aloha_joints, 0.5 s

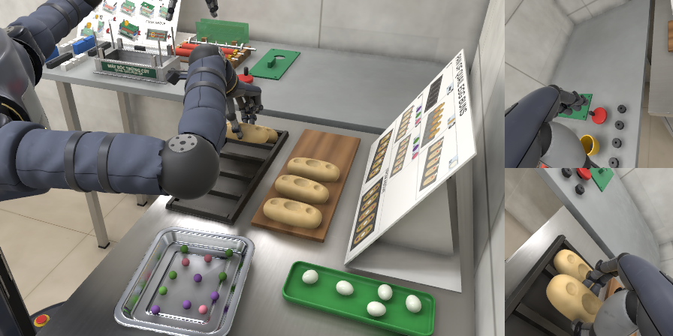R joints 91 31 -83 106 66 -68 22, 550 -22 71, 19 -15 -97, 61 79 0, 40, tips 15 19 124, 23 74 125, 7 74 125, -10 41 60, -22 41 53. L joints 105 60 -65 109 82 -99 46, 501 280 254, 0 0 -100, -100 0 0, 96, tips 15 12 123, 21 -106 124, 4 -106 125, -13 -107 122, -28 -104 102. Torso joints 629. Camera 291 -941 605, 24 79 -56, 96 -30 -1
[1.841, 1.044, -1.135, 1.898, 1.429, -1.732, 0.802, 1.00, 0.015, 0.012, 0.123, 0.021, -0.106, 0.124, 0.004, -0.106, 0.125, -0.013, -0.107, 0.122, -0.028, -0.104, 0.102, 1.591, 0.537, -1.455, 1.848, 1.161, -1.180, 0.391, 0.42, 0.015, 0.019, 0.124, 0.023, 0.074, 0.125, 0.007, 0.074, 0.125, -0.010, 0.041, 0.060, -0.022, 0.041, 0.053, 0.629]

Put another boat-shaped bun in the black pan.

[1.841, 1.045, -1.134, 1.899, 1.429, -1.732, 0.803, 1.00, 0.015, 0.012, 0.123, 0.021, -0.106, 0.124, 0.004, -0.106, 0.125, -0.013, -0.107, 0.122, -0.028, -0.104, 0.102, 1.529, 0.541, -1.482, 1.862, 1.079, -1.142, 0.427, 0.27, 0.015, 0.023, 0.123, 0.023, 0.073, 0.125, 0.007, 0.072, 0.125, -0.010, 0.041, 0.060, -0.021, 0.041, 0.054, 0.629]
